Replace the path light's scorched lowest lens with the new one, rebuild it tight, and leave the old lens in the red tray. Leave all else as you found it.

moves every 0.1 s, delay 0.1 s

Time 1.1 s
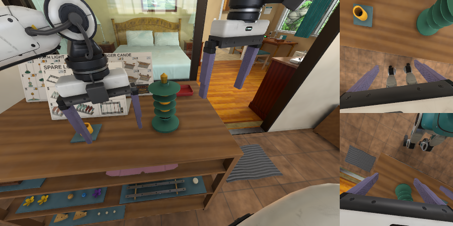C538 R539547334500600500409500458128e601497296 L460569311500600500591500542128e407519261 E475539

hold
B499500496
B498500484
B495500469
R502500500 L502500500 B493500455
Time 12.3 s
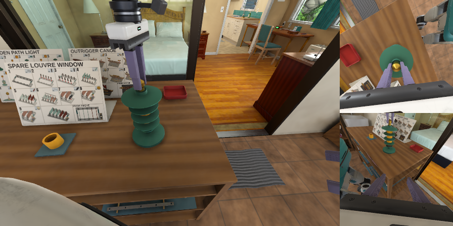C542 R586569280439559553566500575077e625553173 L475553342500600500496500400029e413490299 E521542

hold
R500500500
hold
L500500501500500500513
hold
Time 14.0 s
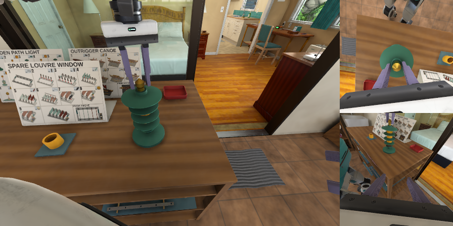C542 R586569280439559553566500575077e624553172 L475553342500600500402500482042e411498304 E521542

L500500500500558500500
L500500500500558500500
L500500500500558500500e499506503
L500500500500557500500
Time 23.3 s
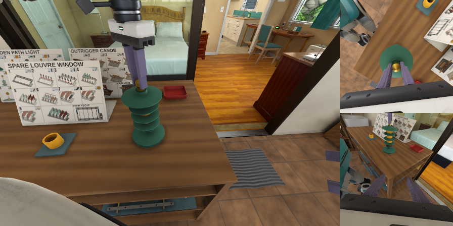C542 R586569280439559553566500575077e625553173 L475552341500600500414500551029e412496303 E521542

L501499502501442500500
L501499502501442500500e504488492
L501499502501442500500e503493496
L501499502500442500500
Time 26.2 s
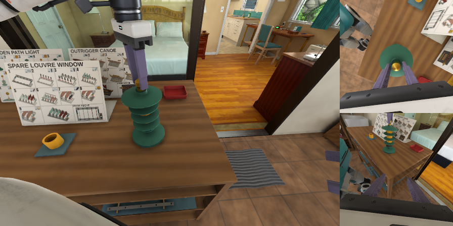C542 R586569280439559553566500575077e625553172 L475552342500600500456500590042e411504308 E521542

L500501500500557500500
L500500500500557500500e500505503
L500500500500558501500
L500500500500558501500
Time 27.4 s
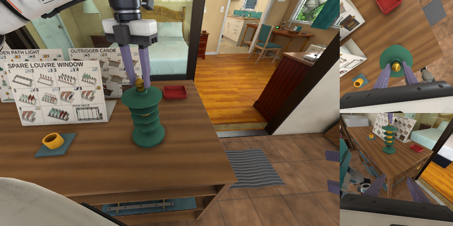C542 R586569280439559553566500575077e625553173 L475552342500600500585500447042e411509310 E521542

L500500500500466500500
L500499500500446500500e499493496
L500499500500443500500
L501499500500442500500
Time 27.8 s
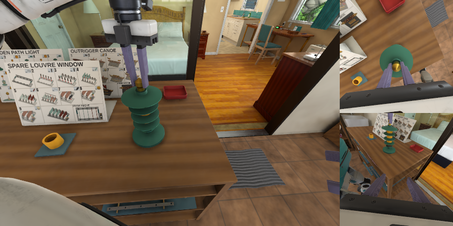C542 R586569280439559553566500575077e625553172 L475552342500600500600500490029e411506309 E521542

L501499500500442500500e499492495
L501499500500443500500
L501500500500443500500
L501500500500442500500e500491495
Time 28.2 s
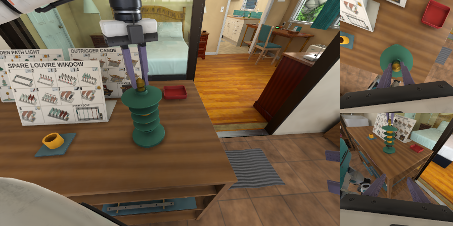C542 R586569280439559553566500575077e625553173 L475552342500600500572500570029e411503307 E521542

L501500500500442500500
L502500500500442500500
L502499500500443500500e502490494
L502499501500443500500
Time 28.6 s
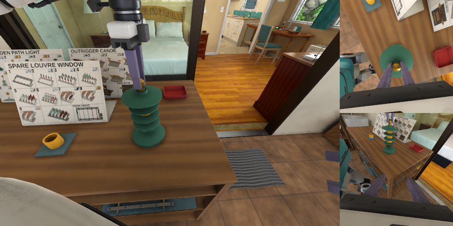C542 R586569280439559553566500575077e625553173 L475552342500600500493500600029e411499305 E521542

L502499501500442500500
L502499501501442500500
L502499501501442500500e503488493
L501499502500443500500
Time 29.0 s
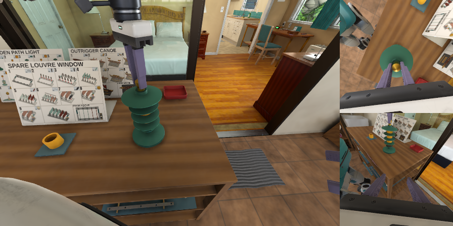C542 R586569280439559553566500575077e625553173 L475552342500600500420500559029e412495303 E521542

L501499502501443500500
L501499502501442500500
L501499502501442500500
L501499502500442500500e503495497
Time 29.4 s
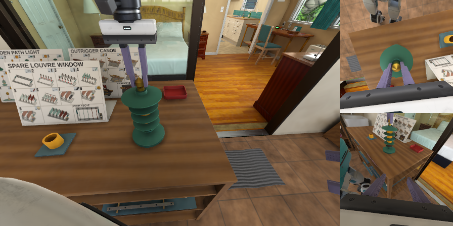C542 R586569280439559553566500575077e625553173 L475552342500600500403500477029e413491300 E521542

L500500502500442500500e501501501
L500500502500443501500
L500499502500443501500e501500501
L500499501500442501500
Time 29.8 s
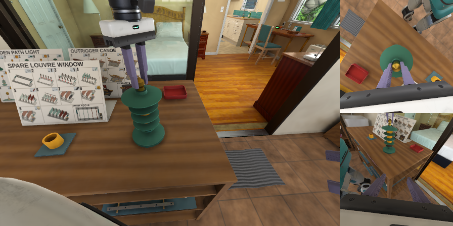C542 R586569280439559553566500575077e625553173 L475552342500600500454500411029e413491300 E521542

L500499501500446500513
L500500501500466500500
hold
hold
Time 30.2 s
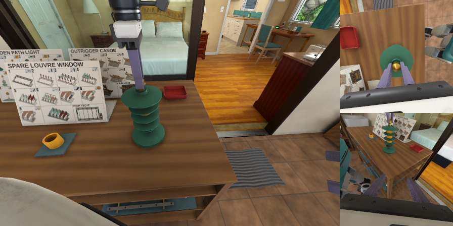C542 R586569280439559553566500575077e624553173 L475552342500600500515500401042e413489299 E521542

hold
hold
L500500500500524500500
L500500500500548500500
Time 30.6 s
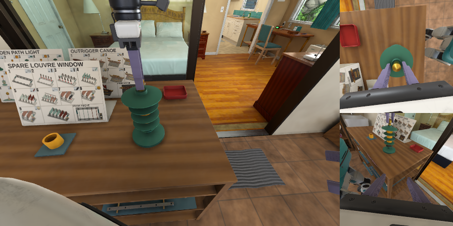C542 R586569280439559553566500575077e624553173 L475552342500600500501500400042e413490300 E521542

L499500500500557500500
L499500500500557500500e497509506
L500500500500557500500
L501500500501557500500
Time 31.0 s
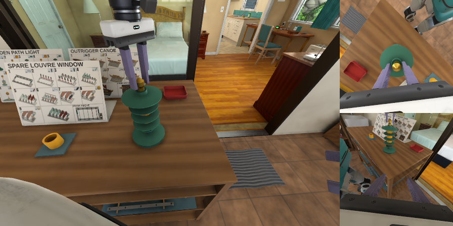C542 R586569280439559553566500575077e624553173 L475552342500600500425500434042e412495303 E521542

L500500500500558500500
L500500500500558500500e499508505
L500500500500557500500
L500500499500557500500
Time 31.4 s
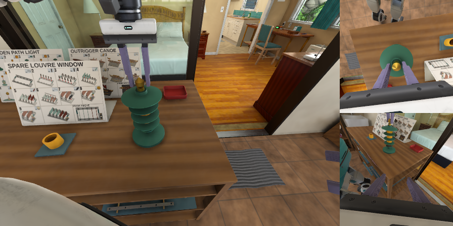C542 R586569280439559553566500575077e624553172 L475552342500600500401500514042e411499305 E521542

L500500500500558500500
L500500501500558500500e499507504
L500500500500557500500
L500500500500557500500
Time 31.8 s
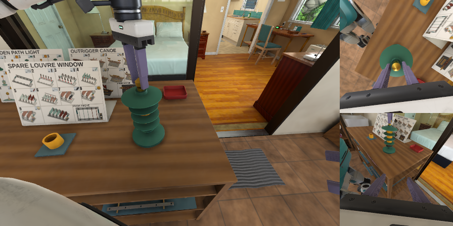C542 R586569280439559553566500575077e624553172 L475552342500600500447500585042e411503307 E521542

L500500500500557500500e500507503
L500500500500557500500
L500500500500558500500
L500501500500558500500e500506504
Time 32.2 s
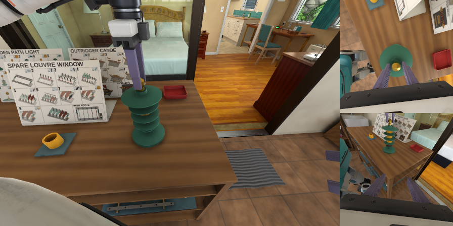C542 R586569280439559553566500575077e625553173 L475552342500600500530500595042e411506309 E521542

L500500500500557500500
L500500500500557500500
L500500500500558500500e501499500
L500500500500558501500
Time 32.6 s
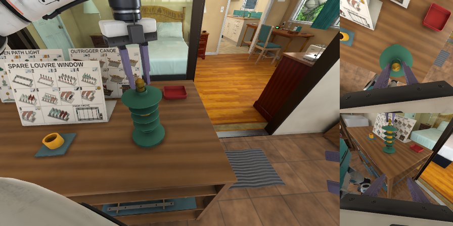C542 R586569280439559553566500575077e624553172 L475552342501600500592500539042e411508310 E521542

L500499500500557501500e502501501
L500501500500557500500e501497499
L500500500500557500500
L500500499500550500476e500501501
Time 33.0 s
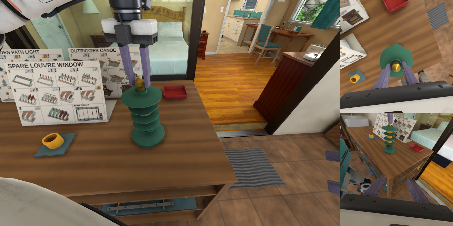C542 R586569280439559553566500575077e625553172 L475552342500600500590500455042e411508310 E521542

L500501500500510500500
L500500501500466500500
L500499500500446500500e500493496
L500500500500443500500
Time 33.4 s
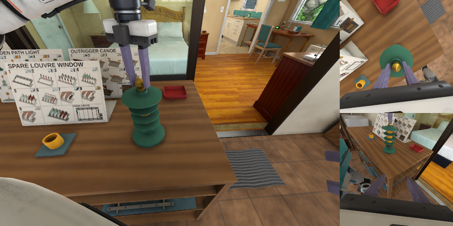C542 R586569280439559553566500575077e624553172 L475552342500600500598500481029e411506309 E521542

L501500499500443500500
L501500499500442500500e500491495
L501500499500442500500
L501500500500443500500
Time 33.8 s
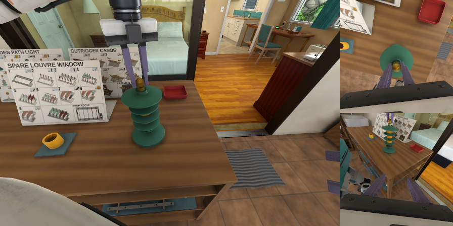C542 R586569280439559553566500575077e625553172 L475552342500600500578500562029e411503307 E521542

L501500500500443500500e501491495
L502500500500443500500
L502500500500443500500
L502500500500442500500
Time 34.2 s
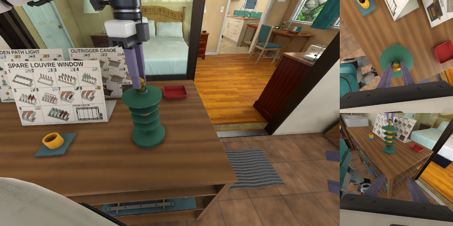C542 R586569280439559553566500575077e625553173 L475552342500600500504500600029e411500306 E521542

L502500501500442500500e501489494
L502500501500442500500
L502500501501443500500
L502500501501443500500e502490493
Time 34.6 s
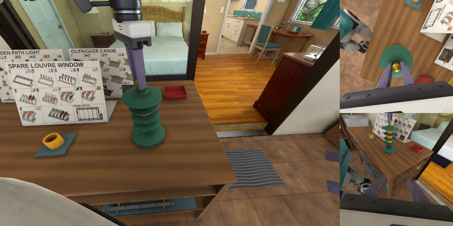C542 R586569280439559553566500575077e625553173 L475552342500600500426500568029e412496303 E521542

L502500502501442500500
L501500502501442500500
L501500502501443500500
L501500502501443500500
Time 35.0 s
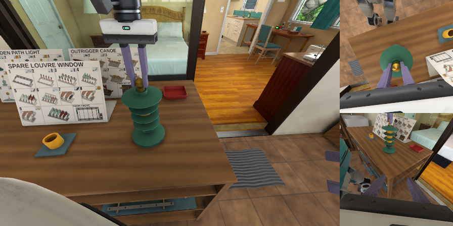C542 R586569280439559553566500575077e625553173 L475552342500600499401500488029e412492301 E521542

L501500502501442500500e501498498
L500500502500442500500e500501501
L500500502500442500500e501500501
L500500502500442501500e501499500
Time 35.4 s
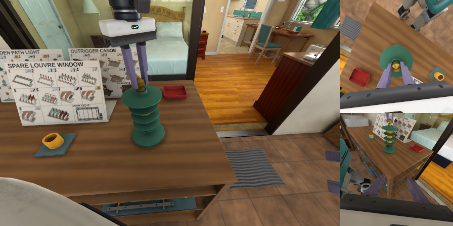C542 R586569280439559553566500575077e625553173 L475552342500600500445500416029e413491300 E521542

L500500501500443501500
L500499501501447500500
L500496501501466500500
L499493500500488500500
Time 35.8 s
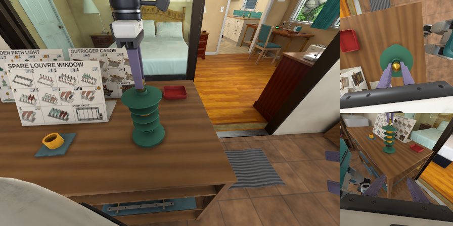C542 R586569280439559553566500575077e624553172 L475551342500600500514500401029e414489298 E521542

L500495500
L500498500
hold
hold
L499486503500503500500
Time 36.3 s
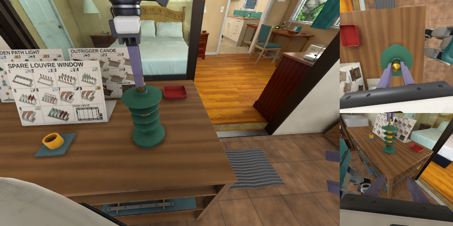C542 R586569280439559553566500575077e624553172 L475550342500600500515500401029e414489298 E521542

L498475509500509500500
L496482525500520500500
L494500541500529500500
L491519551500530500500
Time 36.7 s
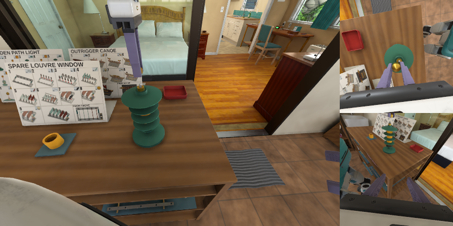C542 R586569280439559553566500575077e624553173 L473543350500600499494499400029e419491303 E521542

L490533554501527500500
L490543551501521500500
L491549547502515500500
L492555541502511501500
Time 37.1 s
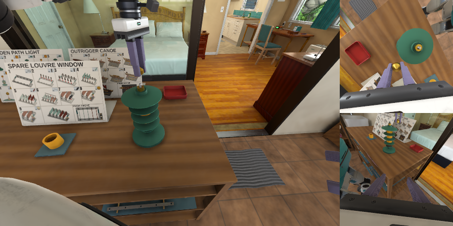C542 R586569280439559553566500575077e624553172 L469558371500600498458499409029e427503313 E521542

L493558535502508501500
L494561529501505500500
L494564524501503500500
L496566518
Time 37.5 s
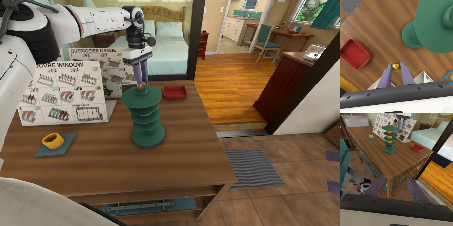C542 R586569280439559553566500575077e624553172 L466584385500600499449499414029e433518320 E521542

L498565512
L499556507
L500544503
L500529501
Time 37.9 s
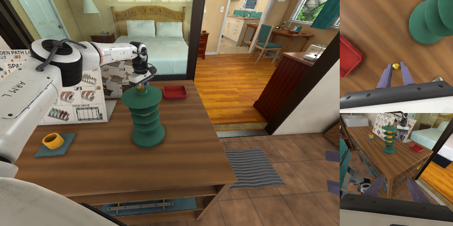C542 R586569280439559553566500575077e625553172 L465610390500600499448499414029e436531323 E521542

L501518500
L500508499
L501503500500501500527
L500500500
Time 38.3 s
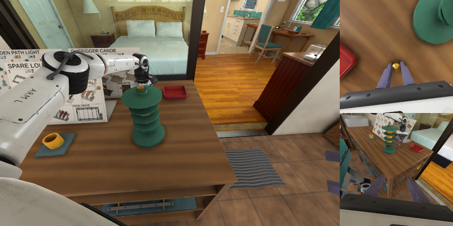C542 R586569280439559553566500575077e624553172 L465617390499600500448500414029e436533323 E521542

hold
hold
hold
hold
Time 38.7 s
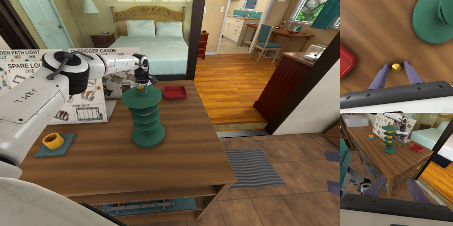C542 R586569280439559553566500575077e624553172 L465617390499600500448500415056e436533323 E521542

L500479500
L501457500500499499507
L505442499501495496500
L511439497502490493515
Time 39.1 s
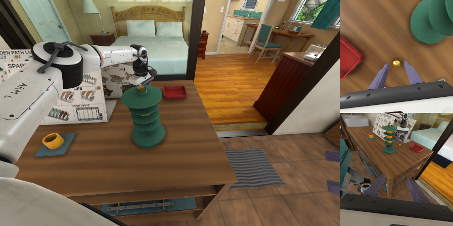C542 R586569280439559553566500575077e624553172 L466601390502600501450502413060e433525322 E521542

L524440495503480485500
L538444493502472478510
L550453490500467473500
L558461488497466470503
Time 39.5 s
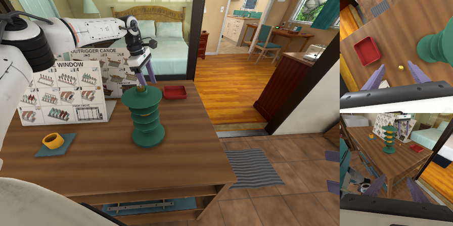C542 R586569280439559553566500575077e625553173 L482577387529595510489514402081e421515317 E521542

L562467485495469470500e477493490
L562471485493475473500e488494493
L553474486494483481500
L539478490496491489500
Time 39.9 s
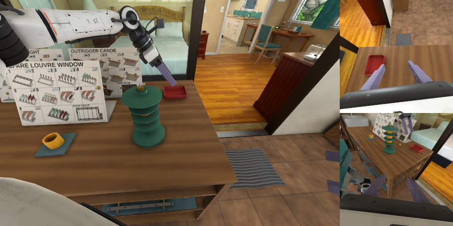C542 R586569280439559553566500575077e625553172 L507564381556580520530502405084e416511314 E521542

L521487494
L507497498
hold
hold
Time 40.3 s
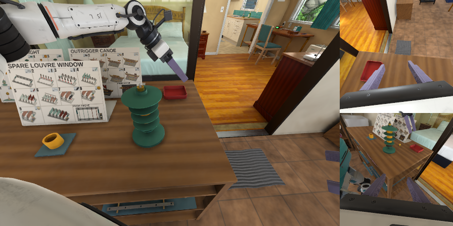C542 R586569280439559553566500575077e625553172 L512560379559578520533500405084e418510314 E521542

hold
hold
B500500503
B500500511
B500500523
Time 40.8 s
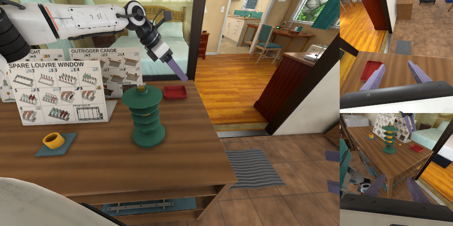C542 R586569280439559553566500575077e624553173 L512561379559578520533500405084e418510314 E521542

L499500500500499500500 B500500536
R499500501 B500500547
L498500500 B500500557
B500500565
